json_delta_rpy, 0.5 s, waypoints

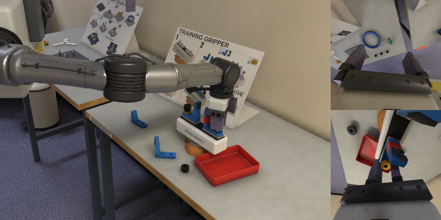R 666 -189 136, 0 0 -100, 43 90 0, 23. L 392 453 341, 0 0 -100, 0 -100 0, 94. Base. Camera 432 -1179 745, 6 87 -49, 100 -6 2

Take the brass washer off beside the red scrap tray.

{"right": {"position": {"x": -1.1, "y": -50.5, "z": 20.3}, "rotation": {"roll": 0.0, "pitch": -0.1, "yaw": -19.6}, "grip": 0.14}, "left": {"position": {"x": 0.1, "y": 0.0, "z": 0.0}}, "base": {"forward": 0.1, "left": 0.0, "turn_left": 0.0}}
